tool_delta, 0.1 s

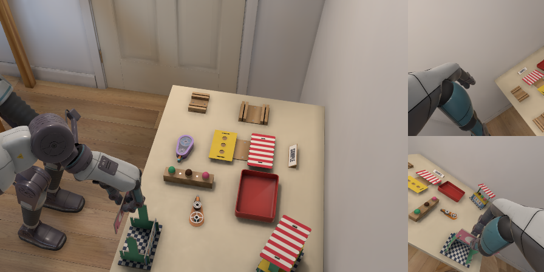R -169 894 573, 0 100 0, 98 0 -18, 0, tips 22 47 153, 30 67 155, 6 67 155. L 82 621 1237, 0 100 0, -97 0 25, 119, tips 22 14 152, 30 -130 154, 6 -130 154. Base. Camera 1885, 2 76 65, 100 -2 0

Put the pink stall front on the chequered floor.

R497499511500500500500t500505499i500497499m500498499 L499499501500500500500 B500500500
